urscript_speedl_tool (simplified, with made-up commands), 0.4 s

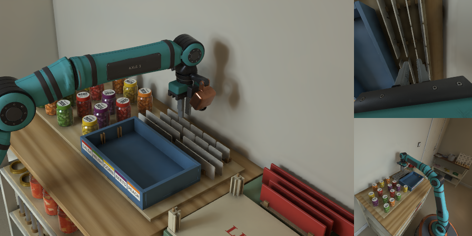R 48 812 1349, -1 100 0, 76 0 65, 20. Camera 946, 2 53 85, 100 -3 0

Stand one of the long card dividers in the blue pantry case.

speedl(in_tool([-0.013, 0.008, 0.028, 0.00, 0.00, 0.00]), a=5)
rq_move(208)
